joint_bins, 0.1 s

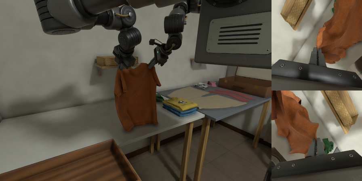R joints 107 1 -122 126 -83 -45 161, 536 -93 1130, 75 3 -67, 59 -50 64, 5. L joints 80 27 -84 120 -76 -52 90, 574 97 1129, 70 -25 -67, -71 -23 -66, 3. Torso joints 894. Base. Camera -48 532 1234, 72 -63 -29, -66 -75 0

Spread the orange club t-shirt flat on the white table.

128 128 128 128 128 128 128 15 128 128 128 128 128 128 128 0 136 128 128 128
